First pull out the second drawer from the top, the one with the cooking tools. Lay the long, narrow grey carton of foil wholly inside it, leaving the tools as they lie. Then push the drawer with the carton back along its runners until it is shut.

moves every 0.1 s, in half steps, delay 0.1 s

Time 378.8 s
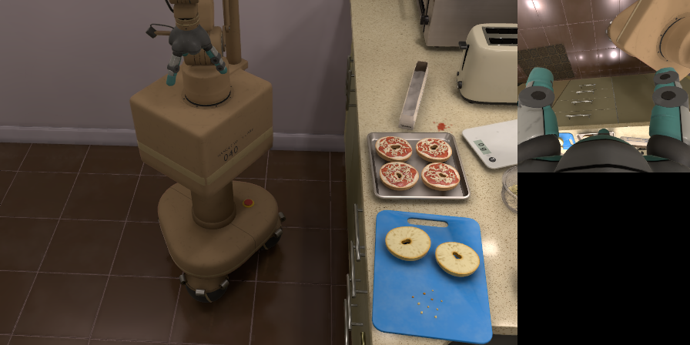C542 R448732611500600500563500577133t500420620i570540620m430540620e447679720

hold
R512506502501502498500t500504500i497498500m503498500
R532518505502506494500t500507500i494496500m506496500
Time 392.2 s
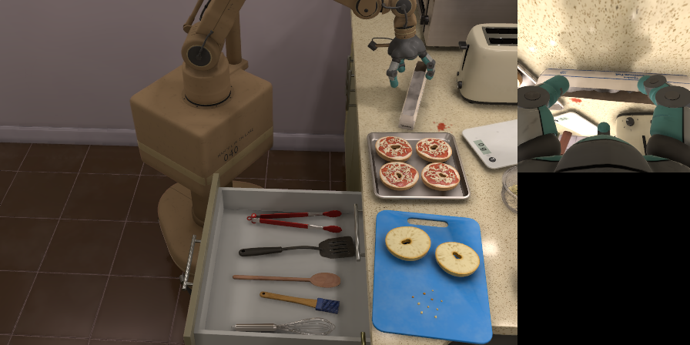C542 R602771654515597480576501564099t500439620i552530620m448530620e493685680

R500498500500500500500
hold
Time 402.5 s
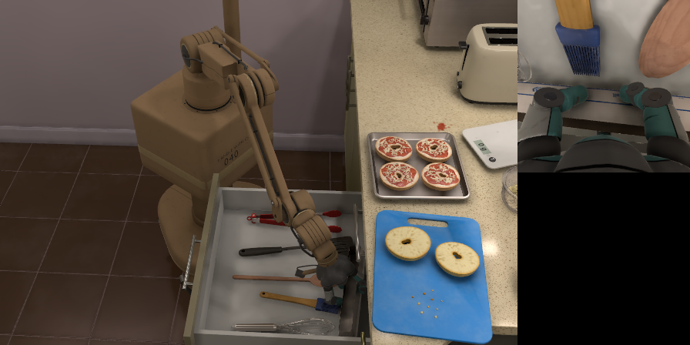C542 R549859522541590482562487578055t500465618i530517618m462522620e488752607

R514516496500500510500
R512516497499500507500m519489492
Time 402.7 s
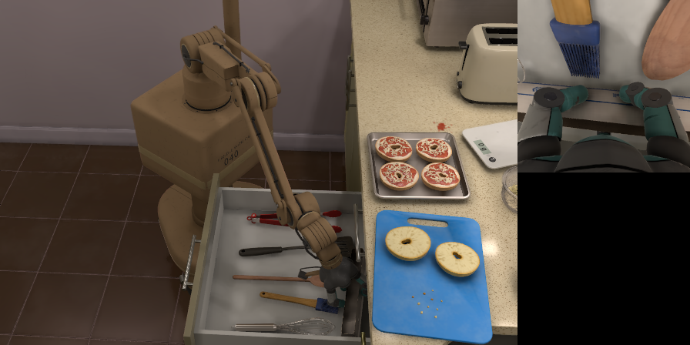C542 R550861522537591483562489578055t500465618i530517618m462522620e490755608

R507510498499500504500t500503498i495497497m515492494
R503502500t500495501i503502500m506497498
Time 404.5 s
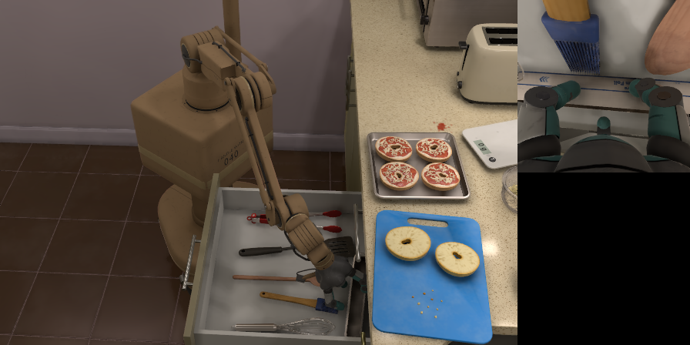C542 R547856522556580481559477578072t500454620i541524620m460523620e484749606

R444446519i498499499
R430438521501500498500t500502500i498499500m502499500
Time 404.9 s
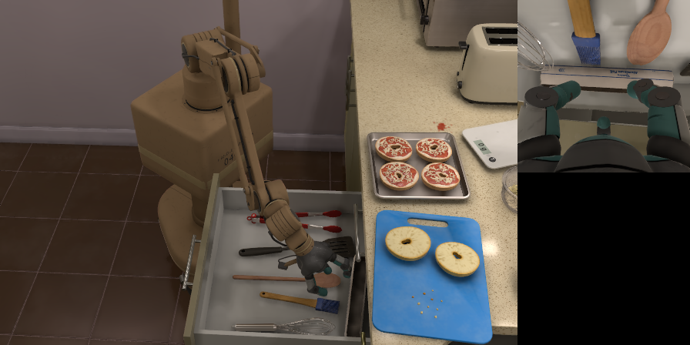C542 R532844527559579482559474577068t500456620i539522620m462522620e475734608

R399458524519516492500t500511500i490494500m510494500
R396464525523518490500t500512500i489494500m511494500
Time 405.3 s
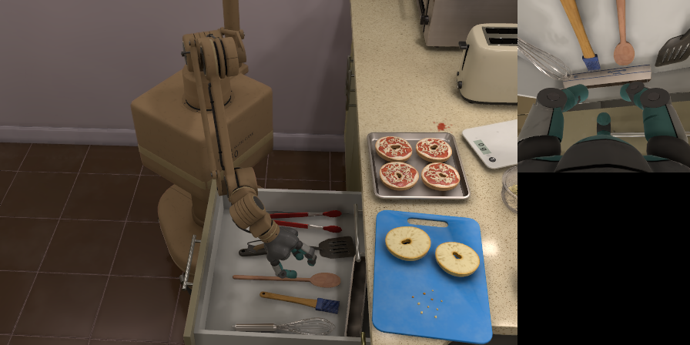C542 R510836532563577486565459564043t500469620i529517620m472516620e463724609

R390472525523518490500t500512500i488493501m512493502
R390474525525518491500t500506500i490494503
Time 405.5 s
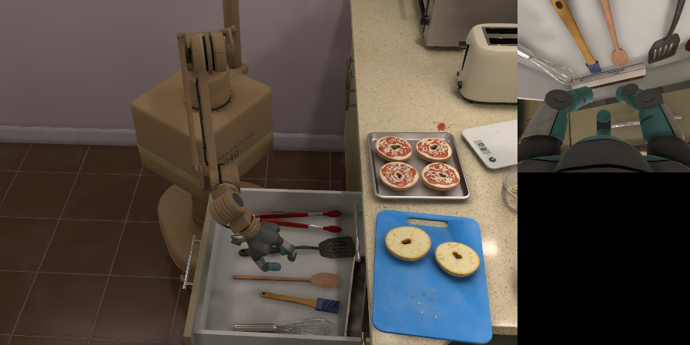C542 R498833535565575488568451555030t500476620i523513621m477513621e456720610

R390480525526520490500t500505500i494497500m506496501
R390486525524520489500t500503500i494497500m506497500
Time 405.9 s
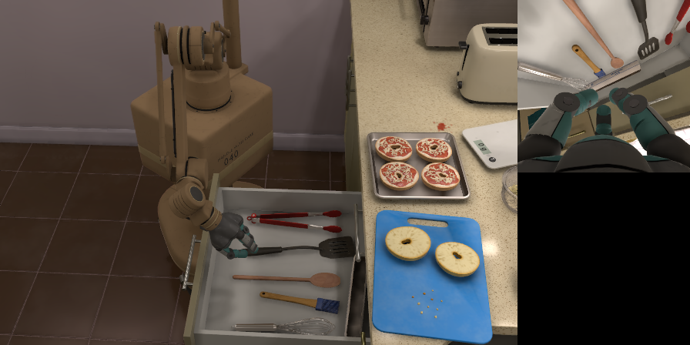C542 R475829540569572491570437535017t500481620i516509622m484509623e442717612

R388494529525518491500i499499500m502499500
R391494528523518490500
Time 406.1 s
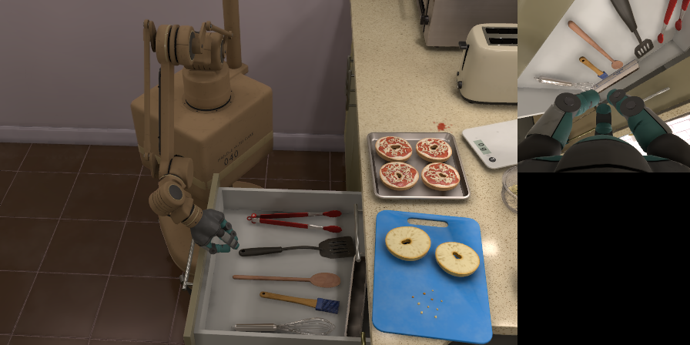C542 R463828543571570493569432524015t500482620i515509623m485509623e435717613

R390494530524520489500
R390498530524520489500
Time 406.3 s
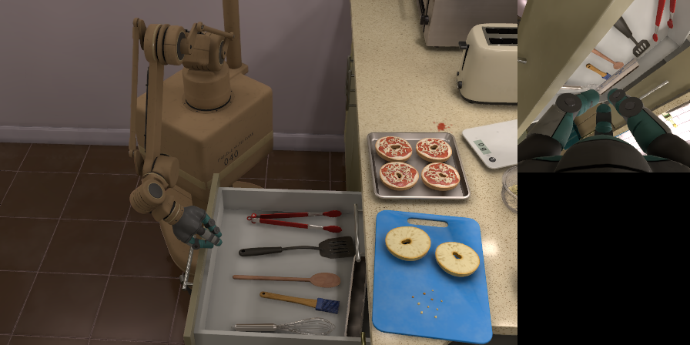C542 R451827547573568493568428513014t500482620i515509623m485508623e428717614

R395514526523518490500
R407536523521514493500
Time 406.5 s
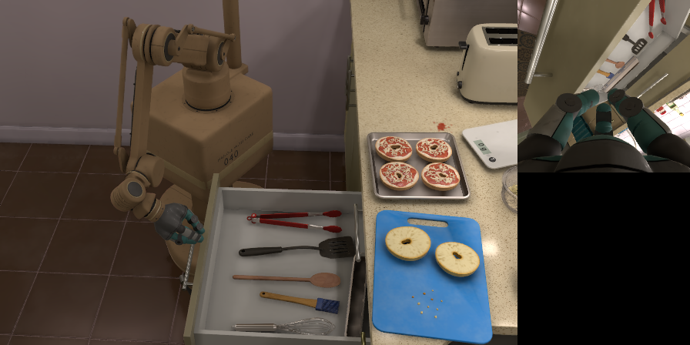C542 R440828550576565494565424502013t500482620i515509623m487508622e421719615

R434562516514508496500
R461580510
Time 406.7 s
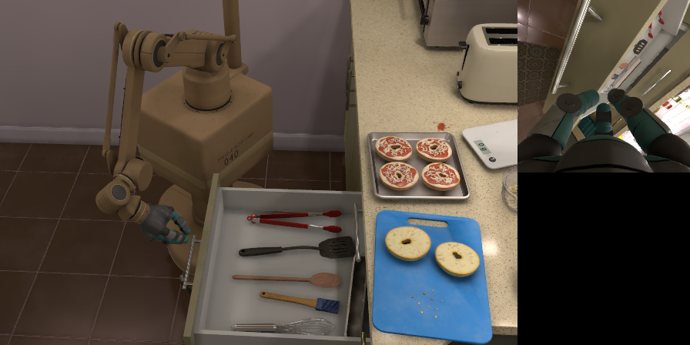C542 R432834552577564494564423496013t500482620i515509623m487507622e416725614

R490582503
R508574499
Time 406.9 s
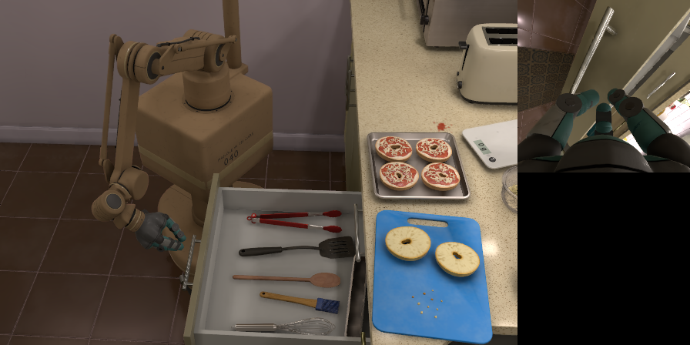C542 R430844552577564495563423495013t500482620i515509623m487507622e413733611

R525548497
R535522497
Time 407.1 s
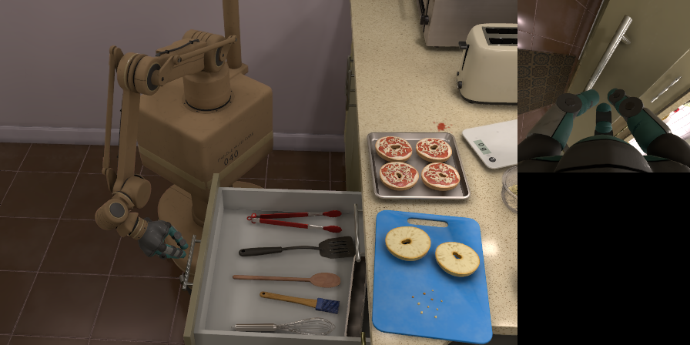C542 R432849552577564495564423495013t500482620i515509623m487507622e413736609

R526506500
hold
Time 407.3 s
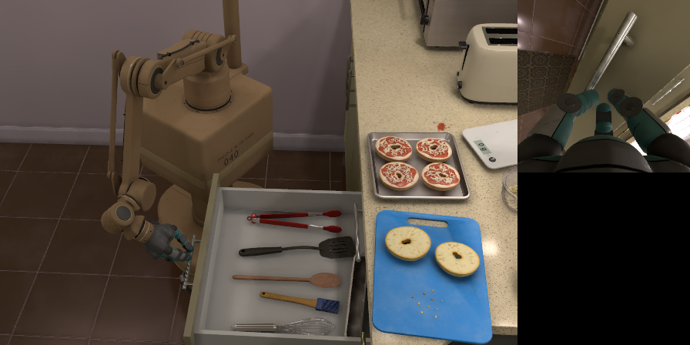C542 R436850552577564495564423496013t500482620i515509623m487507622e415738608

hold
hold
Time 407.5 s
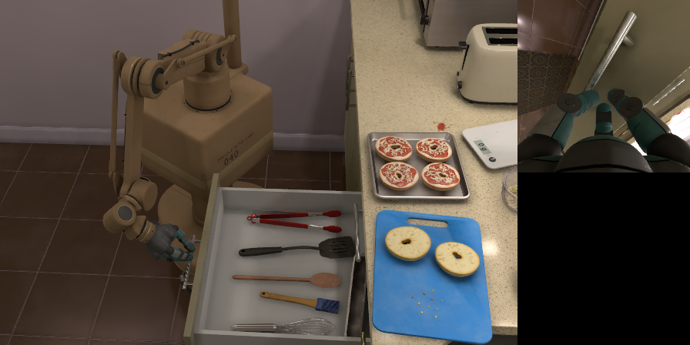C542 R436850552577564495564423495013t500482620i515509623m487507622e416738608

R517498498
R532498498
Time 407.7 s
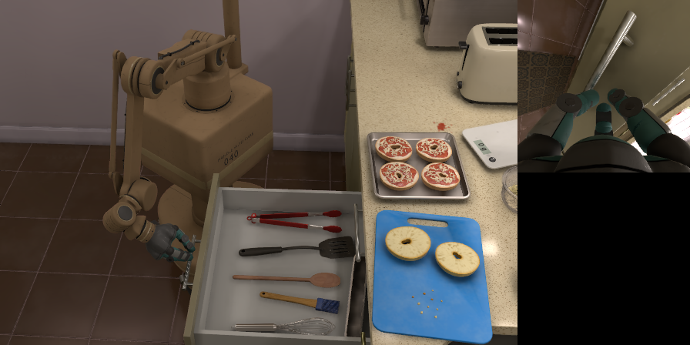C542 R437850552577564495564423495013t500482620i515509623m487507622e416738607

R547498496
R557500496
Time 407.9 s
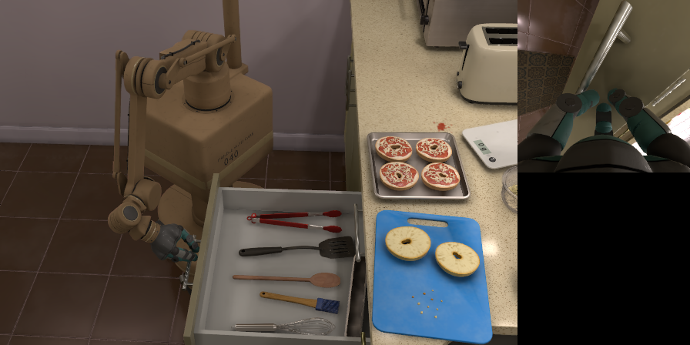C542 R442850551576564495564423495011t500482620i514508622m487507622e419737607

R579500494i500500501
R600500493m497502502
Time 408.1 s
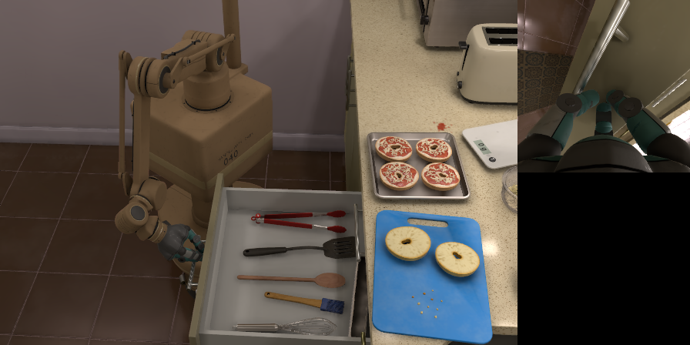C542 R449850551577564495564423495010t500482620i513507621m488507621e423737606

R611500491i502501501m496502502
R614500491i504502501m495503502
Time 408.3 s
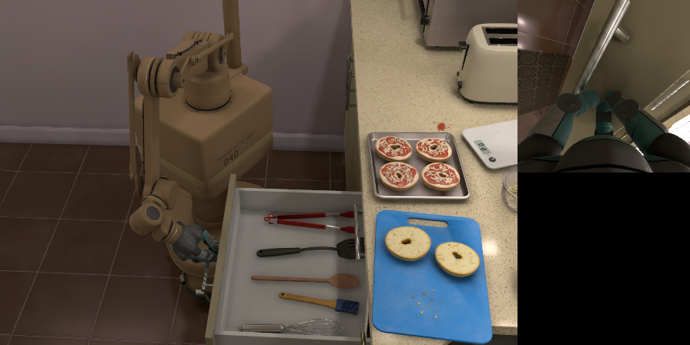C542 R461850550576564495564423495010t500482620i512507621m488507621e430736604

R613500493
R613498493
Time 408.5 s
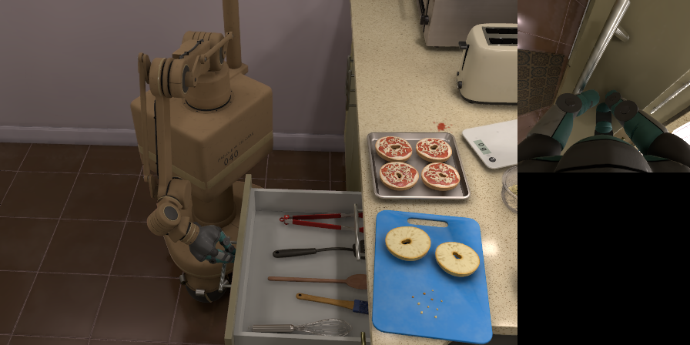C542 R473850549576564495564423495010t500482620i512507621m488507621e437736603

R613498493i503502502m494504503
R613498493i504502502m493504503
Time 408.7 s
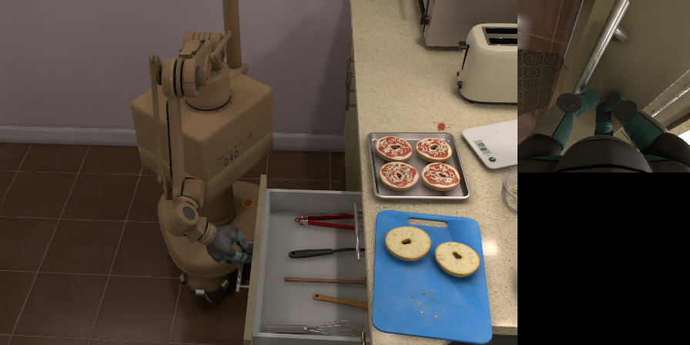C542 R484850548576564495564423495010t500482620i512507621m488507621e445735602

R611498491m493504503
R611500491m493504503
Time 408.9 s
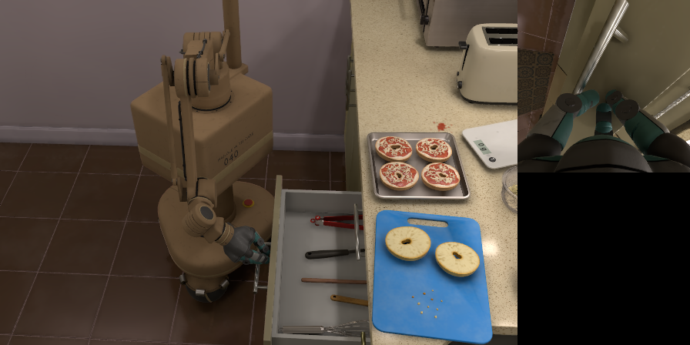C542 R493850548576564495564423495011t500482620i513508622m487507622e448735602

R611500491m493504503
R611500491i503502502m493504503
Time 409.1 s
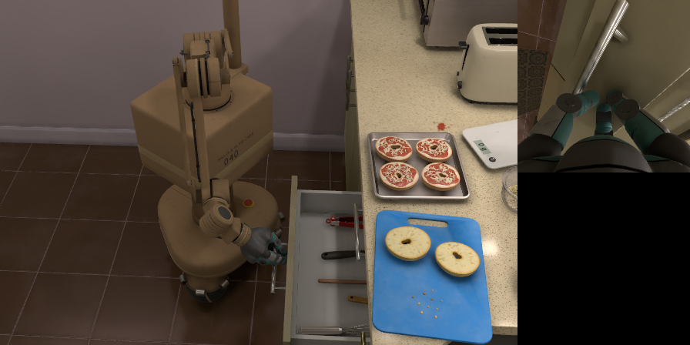C542 R508850547576564495564423495012t500482620i514508622m486508622e459736603

R611500491m493504503
R610498490i502501501
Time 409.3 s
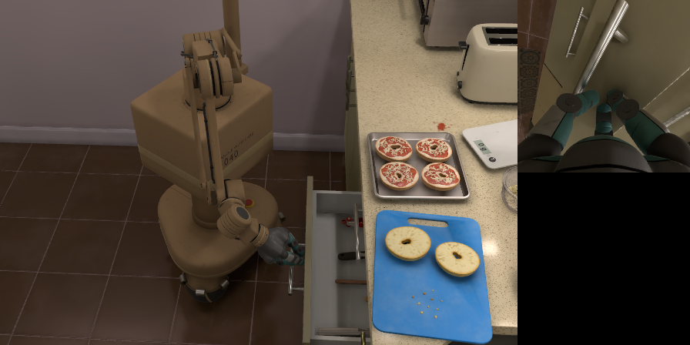C542 R520850546576564495564423495014t500482620i515508623m485508623e466737604

R609498492i501501500
R606498492
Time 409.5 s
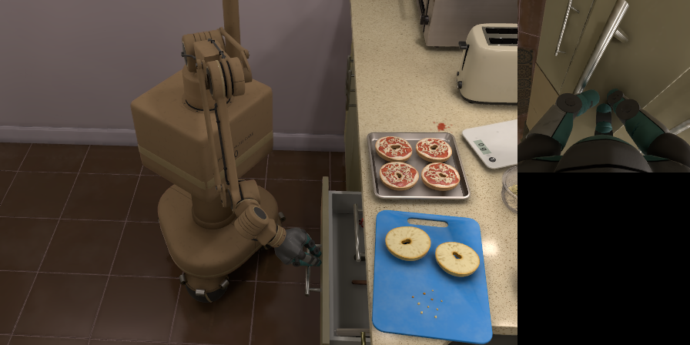C542 R532850545576564495564424495014t500482620i515509623m485509623e473739605

R592500494i501500500
R573500494
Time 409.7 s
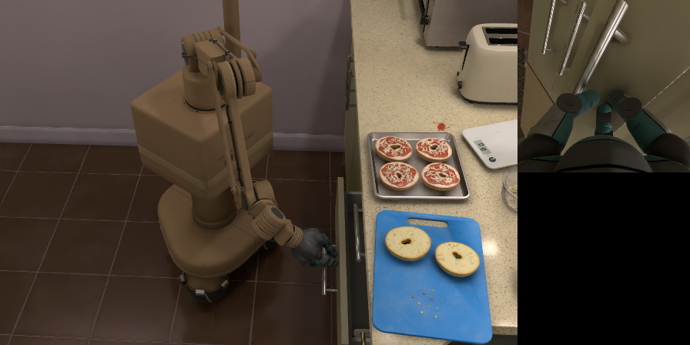C542 R542850544576564495564424495016t500482620i515509622m483510624e478740606

R552498495m496502501
R538498497i499500500
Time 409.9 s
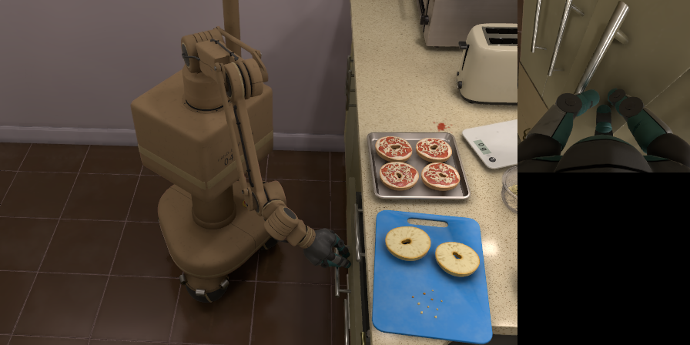C542 R548850544576564495564423495017t500482620i515509623m482510624e481741607

R532500498m498501500
R534500499
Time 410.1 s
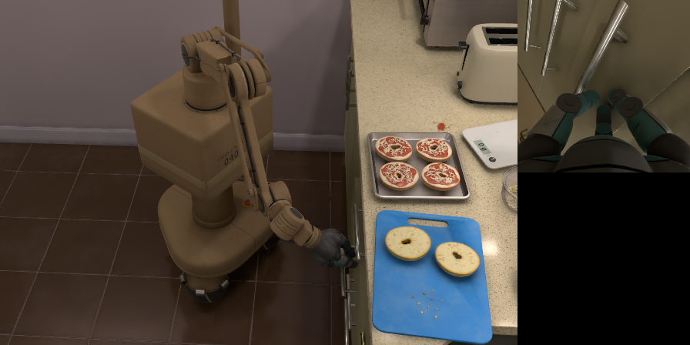C542 R551850543576564495564423495017t500482620i515509623m482510624e483742607

R536500500m499500499
R531500499m501500499
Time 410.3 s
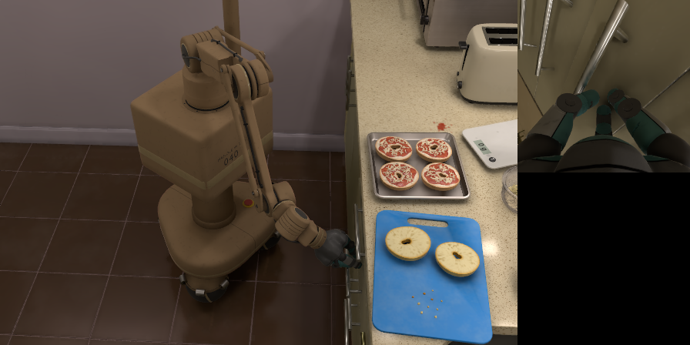C542 R555850543577564495564423495017t500482620i515509623m482511623e485743608

R518498499m503498498
Rm503498500
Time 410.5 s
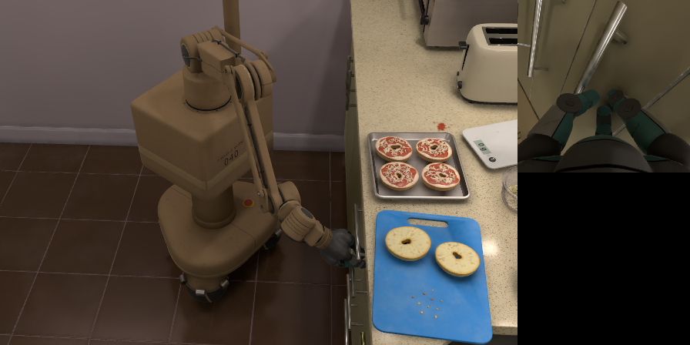C542 R558850543576564495564423495015t500482620i514508622m483510622e486744608

R500500500m503498500
Ri501501500m503499499
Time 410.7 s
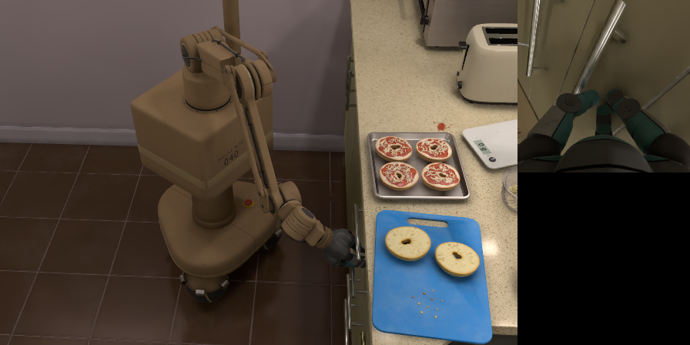C542 R558850543577564495564423495014t500482620i514508622m485509622e486744608

R497500500t500498500m501499500
R483494502t500495499i508504496m493504500
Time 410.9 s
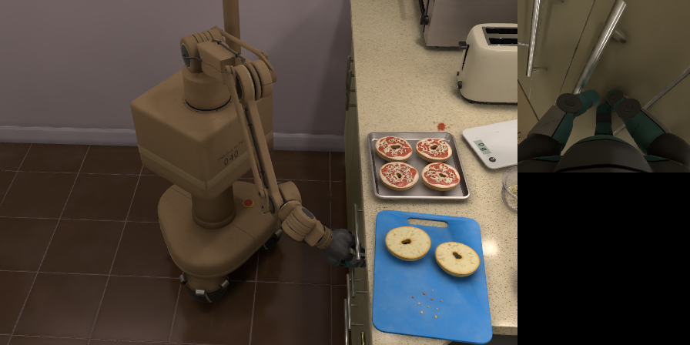C542 R558850543577564495564423496012t500482620i514508622m487508622e486744608

R463488501t500491500i510506497m489507500
R442482505t500489500i514508500m486508499
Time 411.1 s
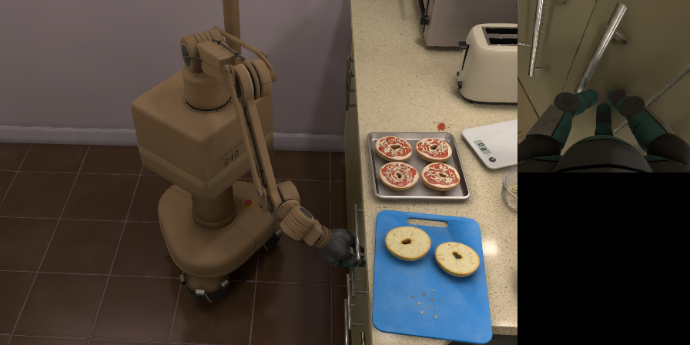C542 R554849543577564495564423496019t500478619i516509619m484509622e484742608

R428480507t500488500i513508500m486508498
R417476505t500490500i511506500m489506498
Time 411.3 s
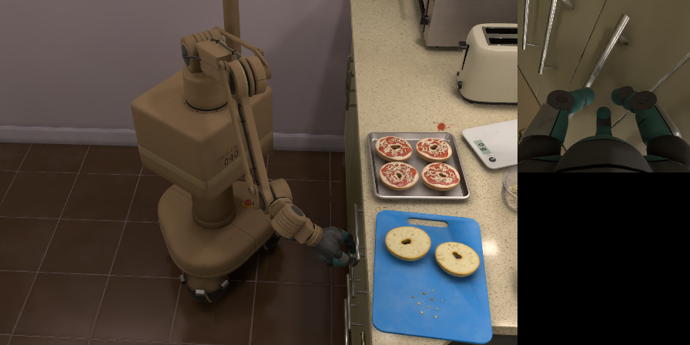C542 R547847544577564494564423496035t500471620i524514620m476514621e480738608

R411474506m493504499
R415476507i504502500
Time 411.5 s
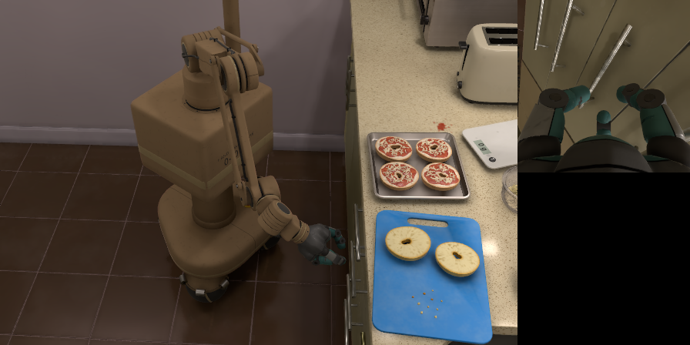C542 R537844544577564495564423496046t500466620i529517619m472516619e475734607

R425478507
R442482505
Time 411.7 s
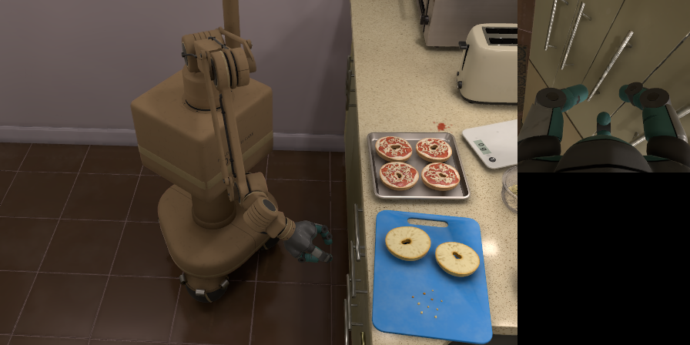C542 R529842545577564495564423495049t500465620i530517619m470517620e470731607

R459486503
R479494501
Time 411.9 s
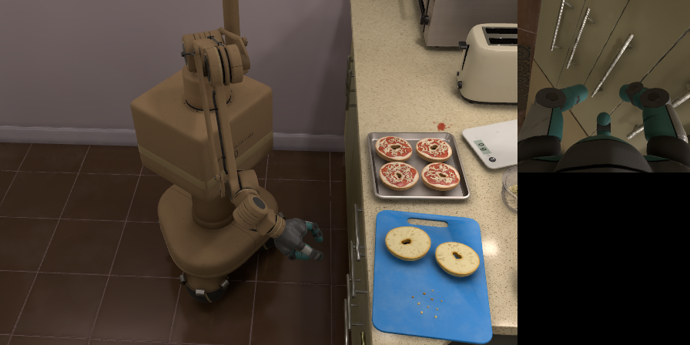C542 R524840545577564495564423496049t500465620i530517619m470517620e467729607

hold
R500500500
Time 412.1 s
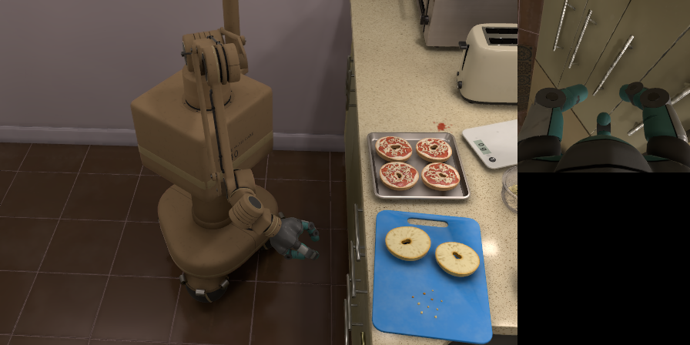C542 R523840545577564495564423496049t500465620i530517620m470518620e467729607

hold
hold
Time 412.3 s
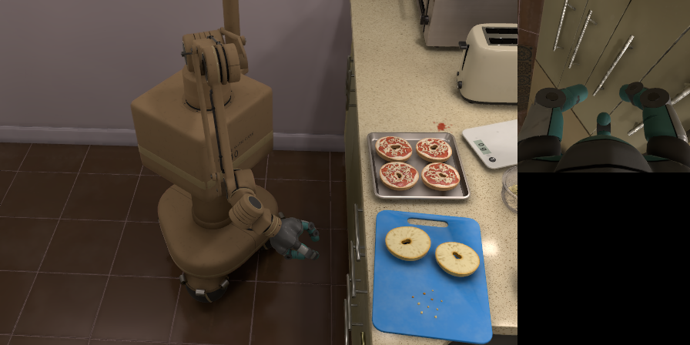C542 R523840545577564495564423496049t500465620i530517620m470518620e467729607

hold
hold
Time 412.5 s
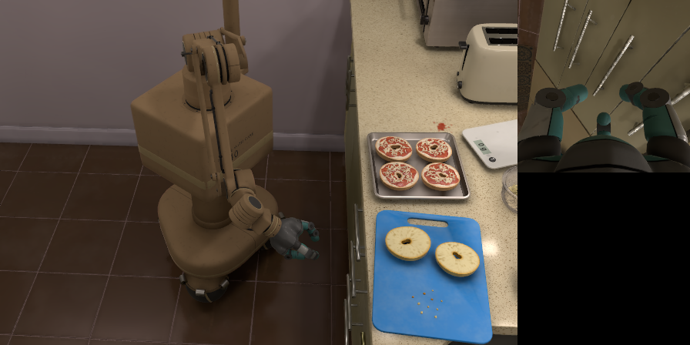C542 R523840545577564495564423495049t500465620i530517620m470518620e467729607

hold
hold
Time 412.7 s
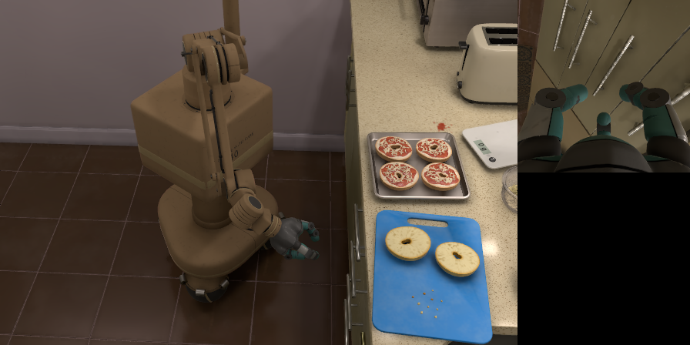C542 R523840545577564495564423495049t500465620i530517620m470518620e467729607

done
